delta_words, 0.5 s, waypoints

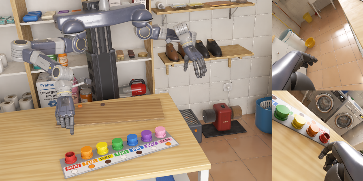R -309 640 1095, 0 100 -1, 16 -1 -99, 41, tips 15 9 117, 15 85 118, 6 44 74, -10 40 66, -22 39 60. L 253 578 1498, 0 100 0, -47 0 89, 96, tips 15 12 123, 21 -106 124, 4 -106 125, -13 -107 122, -28 -104 102. Base. Camera 691, -3 40 91, 100 7 0

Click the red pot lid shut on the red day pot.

R left 73 down 13 away 146 cw 7 open 1t500500500i500500500m500500500r500501499l500500500 L right 0 B500500500
